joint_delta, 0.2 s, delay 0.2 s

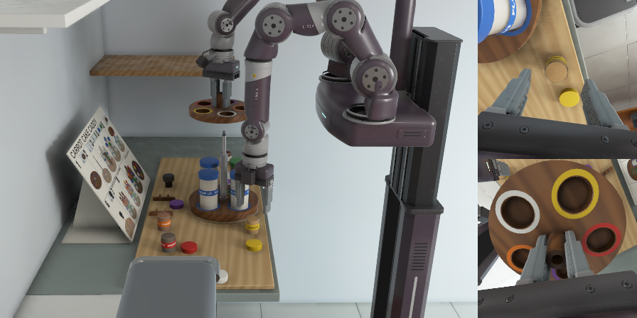R joints -23 15 30 87 -1 47 139, 433 -32 338, 1 0 -100, 90 -43 1, 24. L joints -9 32 53 94 -11 1 80, 344 147 98, 0 0 -100, -86 50 0, 70. Torso joints 888. Base. Camera 436 1548 798, -3 -93 -37, -100 3 1

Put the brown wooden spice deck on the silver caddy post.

R461516508496507481573476 L499493510493497502503500 B500500500
